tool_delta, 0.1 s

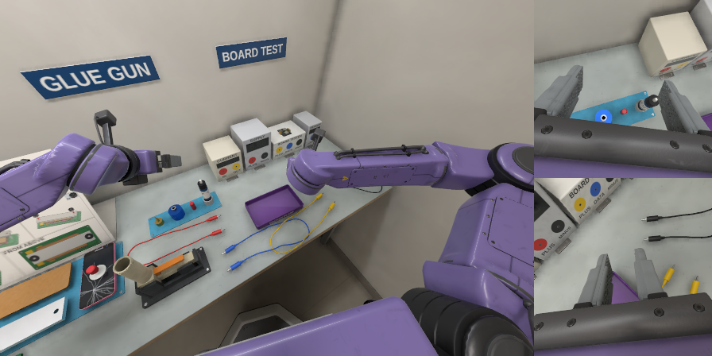R 114 398 403, 13 67 74, 98 1 -18, 30. L -292 326 349, -6 67 74, 100 0 9, 94. Base. Head -13 48. Camera 1333, 0 74 67, 100 0 0

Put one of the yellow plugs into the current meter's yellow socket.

R471518511481500516500 L500500500 B500500500
